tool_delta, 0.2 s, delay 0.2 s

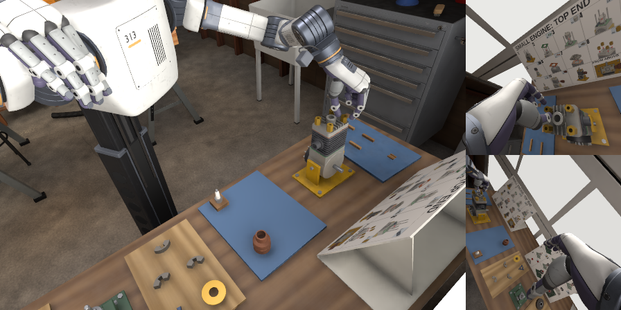R -240 174 362, 0 100 0, 91 0 -41, 96, tips 15 -12 123, 21 106 124, 4 106 125, -13 107 122, -28 104 102. L 234 448 622, 0 100 0, -87 0 49, 9, tips 15 -30 125, 15 -64 125, 7 -44 73, -10 -40 66, -22 -39 60. Base. Camera 668, -7 67 74, 99 10 0

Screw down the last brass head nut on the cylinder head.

R501500500 L499501502500500500494t500494500i500504500m500500501r500500500l500500500 B500500500
